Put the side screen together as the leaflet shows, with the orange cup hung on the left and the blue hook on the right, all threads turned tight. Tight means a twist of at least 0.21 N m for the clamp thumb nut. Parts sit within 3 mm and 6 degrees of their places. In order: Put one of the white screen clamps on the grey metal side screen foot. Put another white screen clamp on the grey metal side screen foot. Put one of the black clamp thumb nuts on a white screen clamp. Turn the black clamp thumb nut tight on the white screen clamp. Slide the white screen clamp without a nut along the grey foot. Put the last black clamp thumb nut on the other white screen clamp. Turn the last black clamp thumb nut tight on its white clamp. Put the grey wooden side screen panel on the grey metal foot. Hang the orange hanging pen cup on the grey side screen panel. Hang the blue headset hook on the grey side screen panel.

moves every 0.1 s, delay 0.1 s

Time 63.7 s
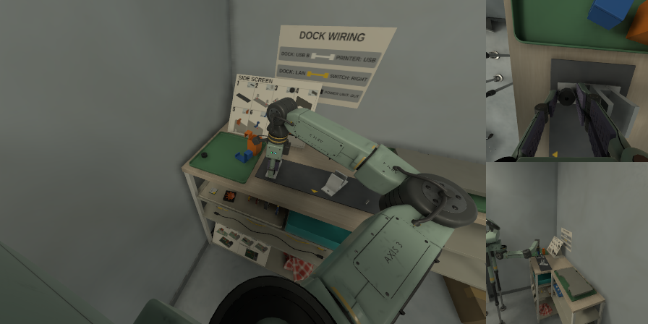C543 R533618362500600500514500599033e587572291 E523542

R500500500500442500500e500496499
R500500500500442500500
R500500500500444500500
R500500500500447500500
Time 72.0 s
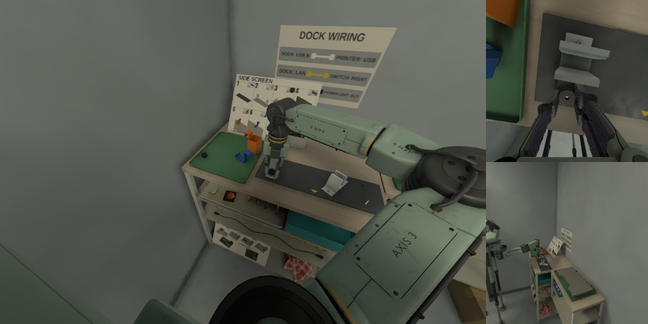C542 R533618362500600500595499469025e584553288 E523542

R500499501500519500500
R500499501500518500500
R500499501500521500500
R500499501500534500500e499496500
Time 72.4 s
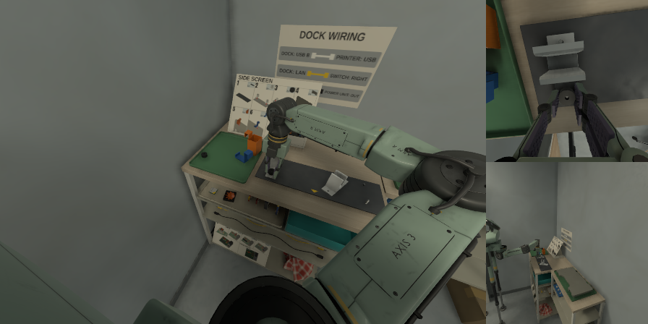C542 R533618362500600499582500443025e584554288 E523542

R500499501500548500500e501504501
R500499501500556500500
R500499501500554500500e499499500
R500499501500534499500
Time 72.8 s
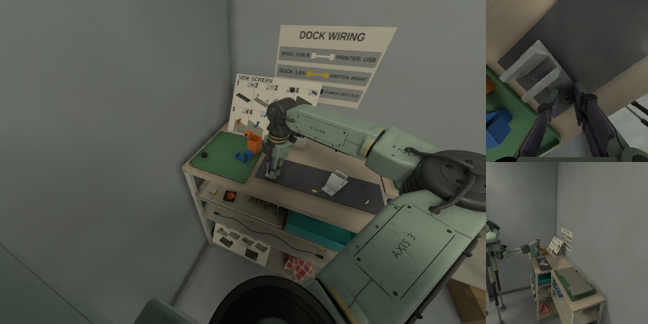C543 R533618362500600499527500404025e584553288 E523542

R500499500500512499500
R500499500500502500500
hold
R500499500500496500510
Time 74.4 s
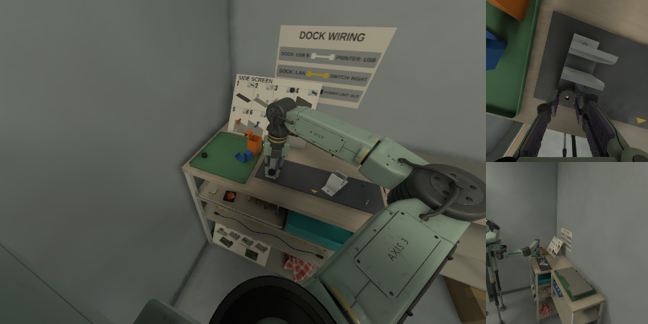C542 R533618362500600500596499471026e586562289 E523542

R500500501500556500500
R500500500500500500493
hold
hold
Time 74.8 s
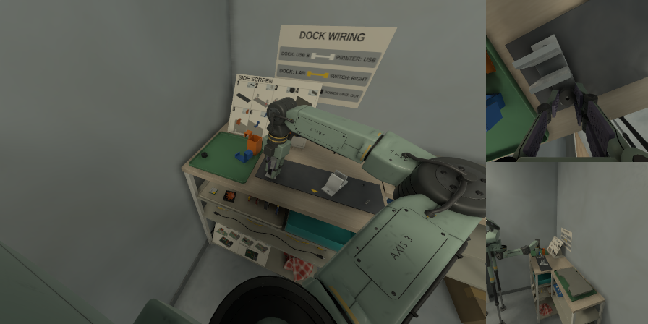C543 R533618362500600500581500441026e586560289 E523542

hold
hold
R500500500500500500490
R500500500500501500500
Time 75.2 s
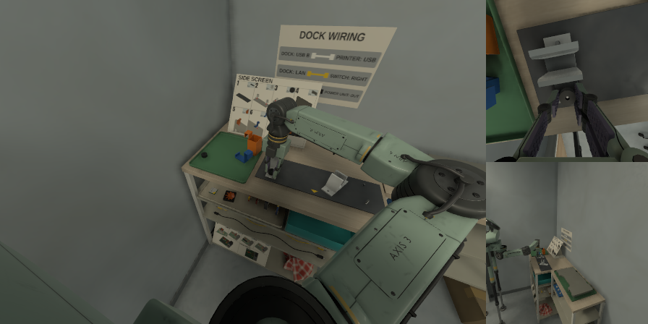C543 R533618362500600500583500444025e586560289 E523542

R500500500500503500500
R500500500500506500500
R500500500500509500500
R500500500500511500500
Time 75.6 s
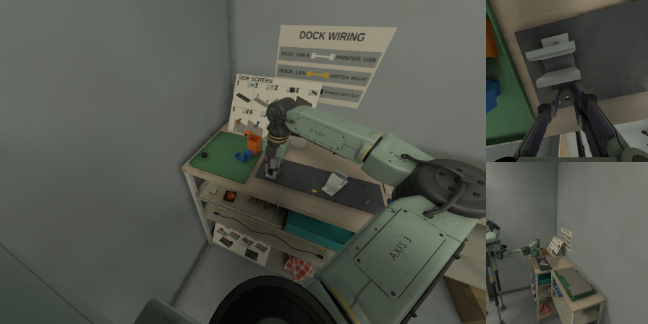C542 R533618362500600500578500438025e586559289 E523542

R500500500500512500500
R500500499500512500500
R500500499500511500500
R499500499500508500500
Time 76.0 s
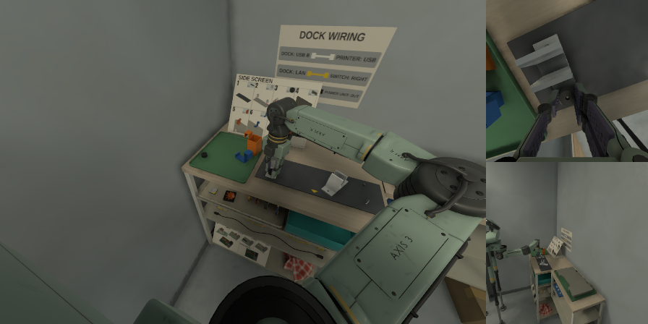C543 R533618362500600500567500426025e585558288 E523542

R499500500500506500500
R499500500499504500500
R500500500499504500500
R500500499500504500500
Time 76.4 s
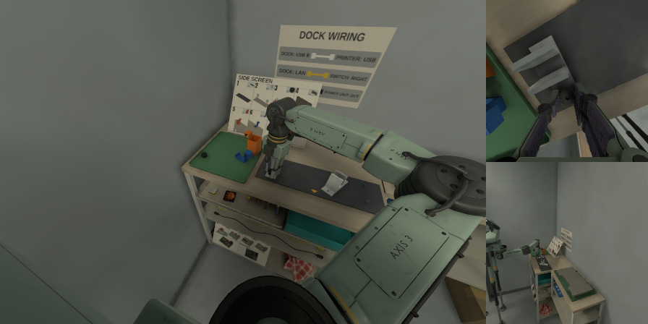C543 R533618362500600499562499422025e585558289 E523542

R500500499500505500500
R499500499500505500500
R499500499500505500500
R499500499500504500500
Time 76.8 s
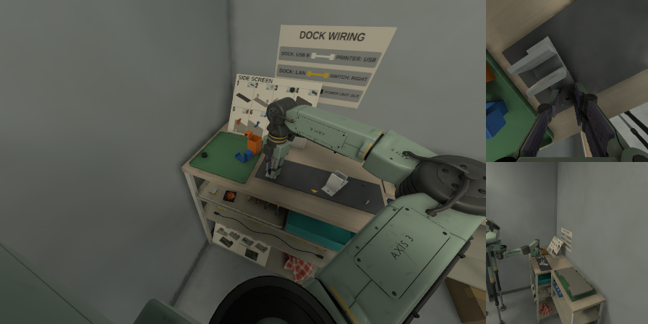C543 R533618362501600500558500418025e585557288 E523542

R499500499499504501500
R499500499499504501500
R499500499500505500500
R499500499500505500500
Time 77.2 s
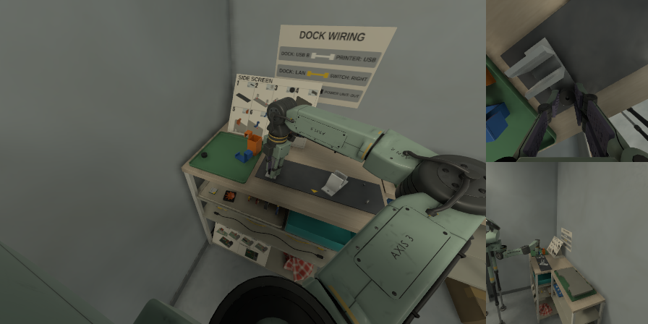C543 R533618362500600500553500415025e585557288 E523542

R499500499500504500500
R499500499499504500500
R499500499499504500500
R499500499499505500500
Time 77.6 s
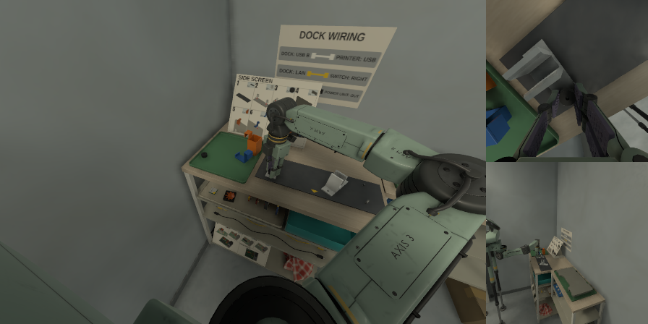C543 R533618362500600500549499413025e585556288 E523542

R499500499500505500500
R499500499500507501500
R499500499500510501500
R499500499500512500500
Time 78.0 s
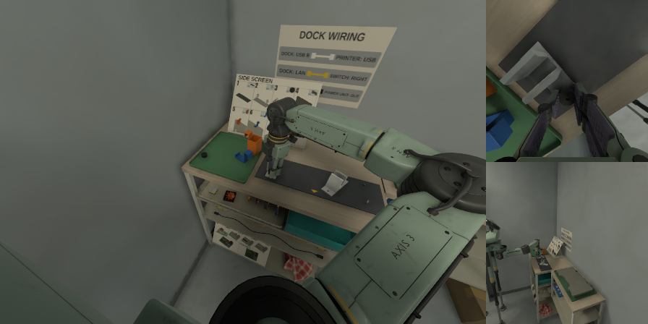C543 R533618362500600500540500409025e585556288 E523542

R498500499500512500500
R498500499499511501500
R498500499499511501500
R498500500500509500500
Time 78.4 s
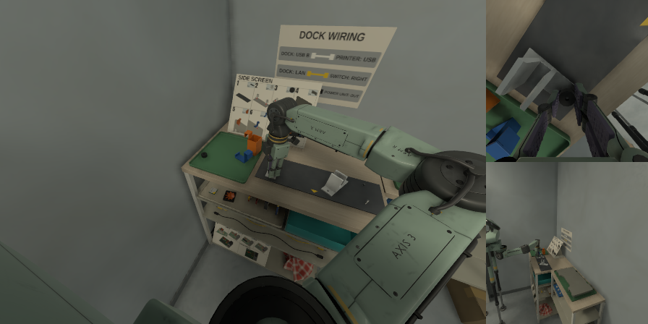C543 R534618362500600500524500403025e584554288 E523542

R498500500500506500500
R498500500500505501500
R498500500500505501500
R498500500500505501500
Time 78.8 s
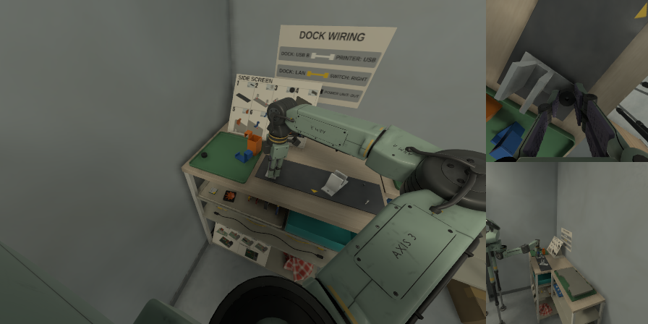C543 R534618362500600500519500402025e584554288 E523542

R498500500500504500500e500503502
R498500500500504500500
R498500500500505501500
R500500500500500500500
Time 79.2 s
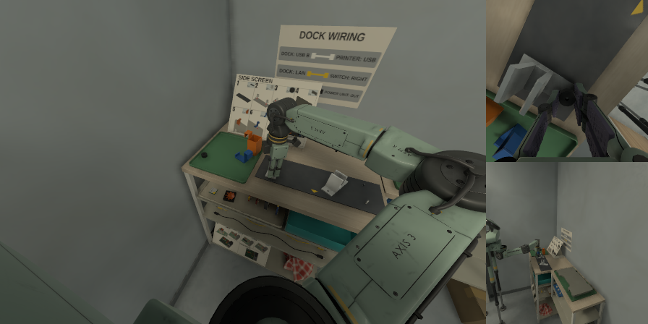C542 R534618362500600500514500401025e584554288 E523542

hold
hold
hold
hold
R500500500500499500510
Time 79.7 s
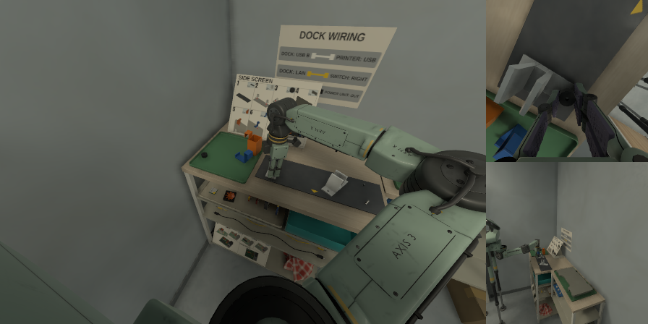C543 R534618362501600500515500401025e584554288 E523542

R500500500500499500508
hold
hold
hold
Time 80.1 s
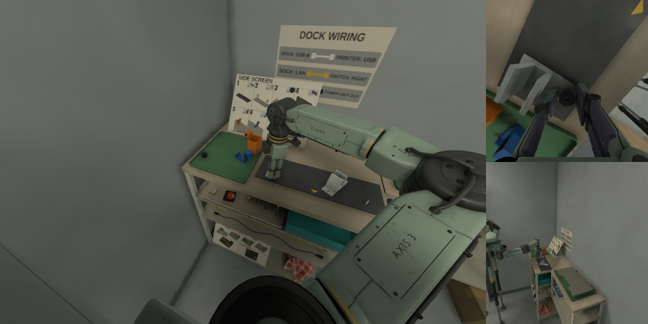C543 R534618362501600500516500401033e584554288 E523542

hold
R500487500
R501474499500498500526
R507470492502491497500e503491489
R515476485505483494500e512503481
